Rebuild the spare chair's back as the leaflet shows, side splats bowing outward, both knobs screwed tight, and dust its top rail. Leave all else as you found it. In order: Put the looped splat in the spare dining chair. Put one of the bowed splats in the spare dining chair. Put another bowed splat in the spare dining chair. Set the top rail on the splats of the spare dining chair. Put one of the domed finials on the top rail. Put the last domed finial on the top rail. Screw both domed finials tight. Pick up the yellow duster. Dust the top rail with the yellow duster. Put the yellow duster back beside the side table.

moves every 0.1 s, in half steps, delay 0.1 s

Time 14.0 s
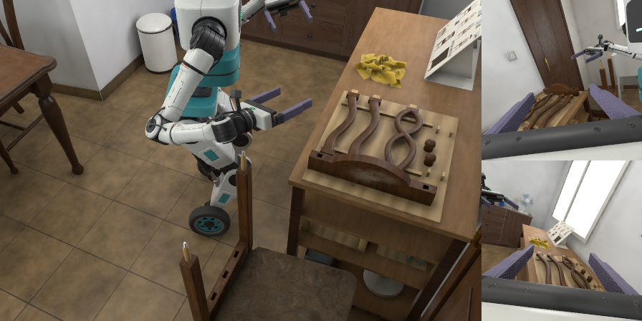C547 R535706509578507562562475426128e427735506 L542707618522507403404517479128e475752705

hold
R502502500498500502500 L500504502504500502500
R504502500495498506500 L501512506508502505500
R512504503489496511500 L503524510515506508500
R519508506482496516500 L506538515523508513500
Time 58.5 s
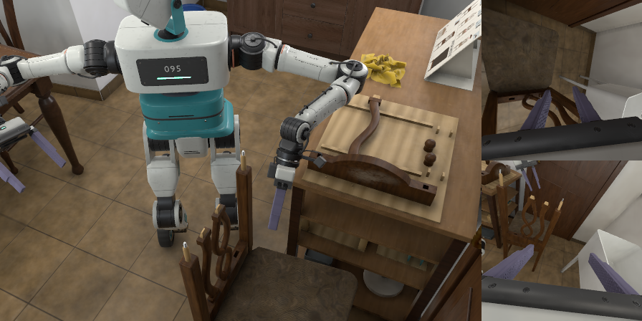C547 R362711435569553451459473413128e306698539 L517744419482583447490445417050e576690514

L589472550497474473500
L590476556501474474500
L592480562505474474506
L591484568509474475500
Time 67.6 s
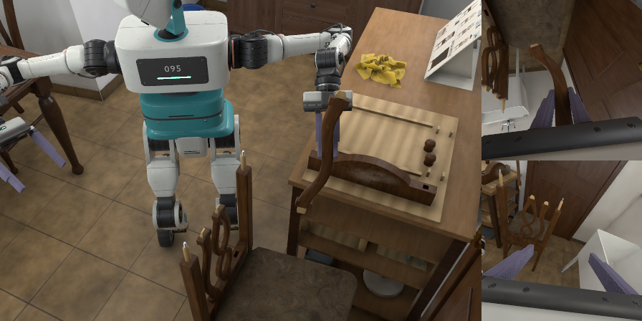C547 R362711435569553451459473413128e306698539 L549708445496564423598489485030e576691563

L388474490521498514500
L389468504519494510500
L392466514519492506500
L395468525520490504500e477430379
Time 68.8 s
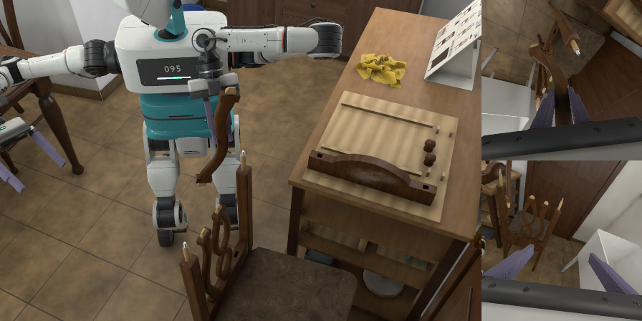C547 R362711435569553451459473413128e306698539 L480704457517585449597495524030e543644486

L458596517501464488500e365496451
L476604513501464488500
L493608507501464488500
L510610501501464488500
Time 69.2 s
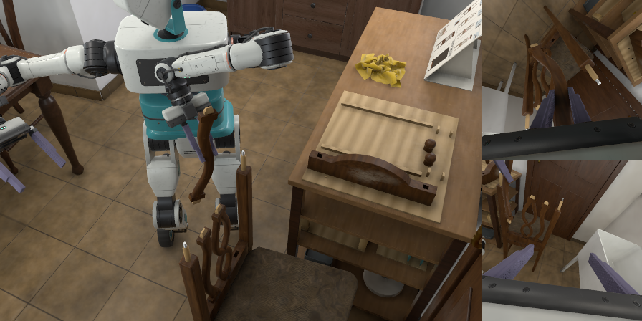C547 R362711435569553451459473413128e306698539 L470725461539582459585485550030e513643473

L521608494501466490500
L530606487501466490500
L538602482501468490500
L544596481501472492500
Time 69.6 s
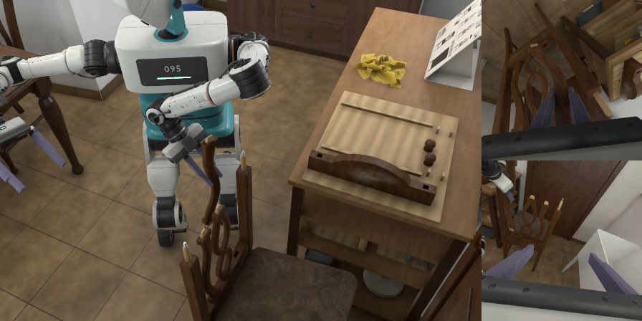C547 R362711435569553451459473413128e306698539 L474749459557578473566477572030e500659465

L549590479500474496500e507560487
L546576483502476496500e511548491
L540562484502480496500
L529544489500486498500
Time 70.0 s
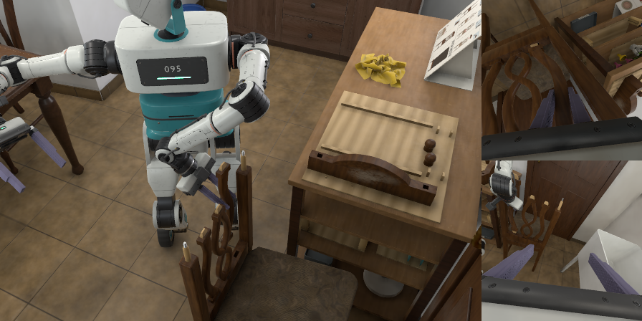C547 R362711435569553451459473413128e306698539 L485769455566574488547472584030e500673462

L519528494498492500500
L510514497
L504504498500500500500
hold
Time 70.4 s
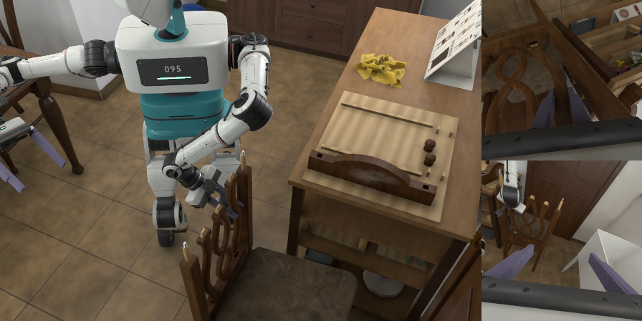C547 R362711435569553451459473413128e306698539 L490777453567574492541472587030e502679461

L498498500
hold
hold
L500506500
L502514498
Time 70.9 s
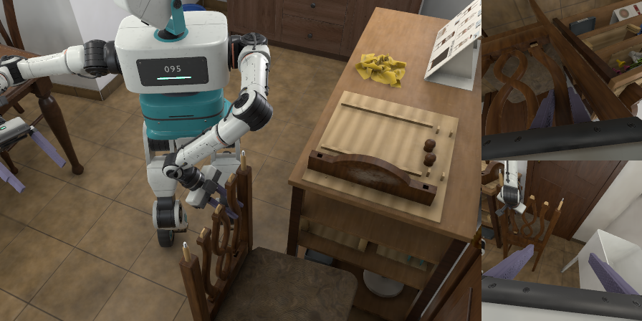C547 R362711435569553451459473413128e306698539 L490777453567574492541472587030e502679461

L502518500
L500516500
L500514500
L500514500
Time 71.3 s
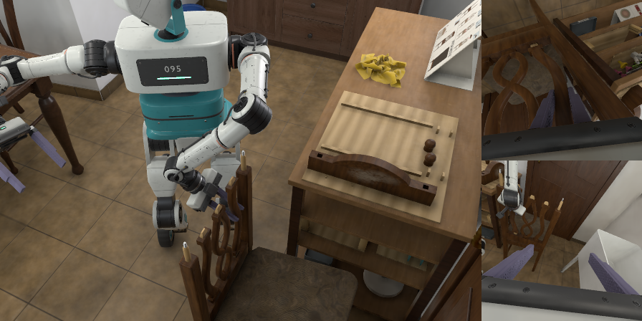C547 R362711435569553451459473413128e306698539 L490781453567574492541472587030e501681461

hold
hold
hold
L500506500
L500514500e504518500
